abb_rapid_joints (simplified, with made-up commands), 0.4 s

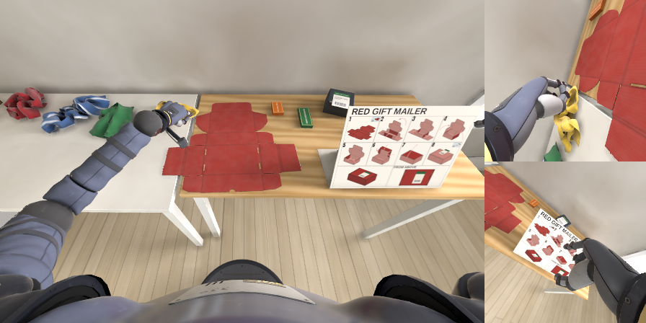R joints 52 129 -45 120 117 -53 0, 337 -493 1176, 0 0 -100, 100 0 0, 33, tips 19 26 124, 28 106 124, 5 40 64, -10 37 59, -22 37 56. L joints 38 40 -42 96 21 -51 4, 663 250 925, 44 29 -85, -81 54 -23, 0, tips 33 -78 95, 28 -106 124, 5 -40 64, -10 -38 58, -22 -37 54. Torso joints 730. Base. Head 0 55. Camera 122 0 1430, 57 0 -82, 0 -100 0
T_ROB_R: MoveAbsJ [52.1,129.1,-45.1,119.8,116.7,-52.9,-0.2], v10, fine, tool0;
T_ROB_R: g_MoveTo 32.6;
T_ROB_R: Set_thumb [19.0,25.5,124.5];
T_ROB_R: Set_index [28.3,105.7,124.2];
T_ROB_R: Set_middle [5.4,40.5,63.8];
T_ROB_R: Set_ring [-9.6,37.4,59.1];
T_ROB_R: Set_little [-21.6,37.0,55.6];
T_ROB_L: MoveAbsJ [37.6,40.1,-41.9,95.9,21.2,-51.2,3.9], v10, fine, tool0;
T_ROB_L: g_MoveTo 0.0;
T_ROB_L: Set_thumb [32.8,-78.1,94.8];
T_ROB_L: Set_index [28.4,-106.4,123.9];
T_ROB_L: Set_middle [5.5,-40.1,64.1];
T_ROB_L: Set_ring [-10.1,-37.7,58.2];
T_ROB_L: Set_little [-22.1,-37.3,54.4];
Set_torso [729.8];
Set_base [0.0,0.0,0.0];
Set_head [0.0,55.0];

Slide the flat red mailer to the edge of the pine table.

T_ROB_R: MoveAbsJ [52.1,129.1,-45.1,119.8,116.7,-52.8,-0.2], v10, fine, tool0;
T_ROB_R: g_MoveTo 32.8;
T_ROB_R: Set_thumb [19.1,25.5,124.5];
T_ROB_R: Set_index [28.4,110.4,121.6];
T_ROB_R: Set_middle [5.5,40.1,64.2];
T_ROB_R: Set_ring [-9.7,37.5,58.9];
T_ROB_R: Set_little [-21.5,37.0,55.3];
T_ROB_L: MoveAbsJ [33.1,41.0,-34.4,91.8,36.4,-60.1,10.0], v200, fine, tool0;
T_ROB_L: Set_index [28.8,-110.7,121.6];
T_ROB_L: Set_middle [5.4,-40.2,64.0];
T_ROB_L: Set_ring [-10.2,-37.2,58.5];
T_ROB_L: Set_little [-22.0,-36.9,54.8];
Set_base [-0.1,0.0,0.0];
Set_head [-0.1,55.0];
